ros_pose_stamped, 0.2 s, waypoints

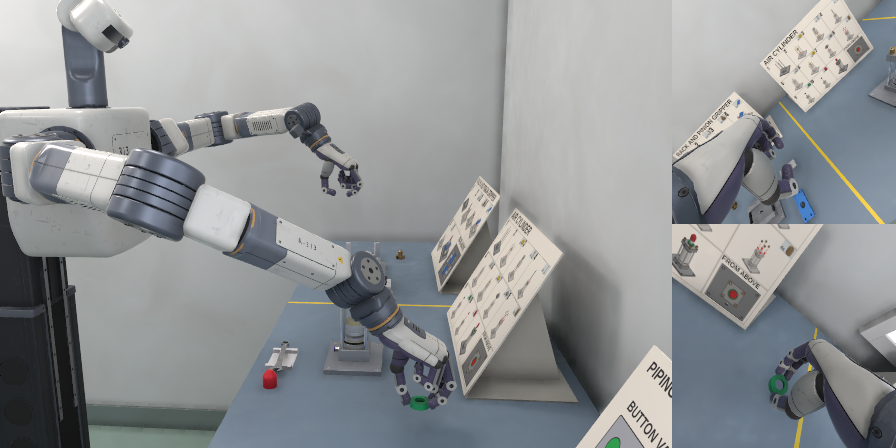R 683 -245 53, 0 0 -100, 100 1 0, 25, tips 16 24 124, 24 65 126, 6 64 125, -10 42 56, -22 42 51. L 501 370 271, 0 -1 -100, -98 17 0, 14, tips 18 -26 107, 18 -68 108, 6 -43 74, -10 -41 66, -21 -39 60. Base. Camera 644 -1139 517, -10 97 -20, 99 10 -1
right_pose: {position: {x: 0.6828, y: -0.2445, z: 0.0534}, orientation: {x: -0.704, y: -0.711, z: 0.001, w: 0.001}}
right_gripper: {position: 0.0252}
right_thumb: {thumb_x: 0.0156, thumb_y: 0.0241, thumb_z: 0.1244}
right_index: {index_x: 0.0242, index_y: 0.0646, index_z: 0.1255}
right_middle: {middle_x: 0.0062, middle_y: 0.0640, middle_z: 0.1250}
right_ring: {ring_x: -0.0099, ring_y: 0.0420, ring_z: 0.0559}
right_little: {little_x: -0.0222, little_y: 0.0422, little_z: 0.0510}
left_pose: {position: {x: 0.5013, y: 0.3704, z: 0.2709}, orientation: {x: 0.643, y: -0.766, z: 0.002, w: 0.002}}
left_gripper: {position: 0.0142}
left_thumb: {thumb_x: 0.0176, thumb_y: -0.0264, thumb_z: 0.1066}
left_index: {index_x: 0.0176, index_y: -0.0676, index_z: 0.1079}
left_middle: {middle_x: 0.0060, middle_y: -0.0435, middle_z: 0.0742}
left_ring: {ring_x: -0.0097, ring_y: -0.0406, ring_z: 0.0659}
left_little: {little_x: -0.0214, little_y: -0.0392, little_z: 0.0597}
base: {forward: 0.0000, left: 0.0000, turn_left: 0.000}

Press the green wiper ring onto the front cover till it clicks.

right_pose: {position: {x: 0.6742, y: -0.2265, z: 0.0834}, orientation: {x: -0.704, y: -0.710, z: 0.001, w: 0.001}}
right_gripper: {position: 0.0107}
right_thumb: {thumb_x: 0.0162, thumb_y: 0.0334, thumb_z: 0.1230}
right_index: {index_x: 0.0234, index_y: 0.0604, index_z: 0.1245}
right_middle: {middle_x: 0.0062, middle_y: 0.0600, middle_z: 0.1234}
right_ring: {ring_x: -0.0100, ring_y: 0.0422, ring_z: 0.0558}
right_little: {little_x: -0.0218, little_y: 0.0422, little_z: 0.0509}
left_pose: {position: {x: 0.5010, y: 0.3704, z: 0.2710}, orientation: {x: 0.643, y: -0.766, z: 0.002, w: 0.002}}
left_gripper: {position: 0.0143}
left_index: {index_x: 0.0178, index_y: -0.0679, index_z: 0.1079}
left_middle: {middle_x: 0.0060, middle_y: -0.0435, middle_z: 0.0743}
left_little: {little_x: -0.0206, little_y: -0.0393, little_z: 0.0591}
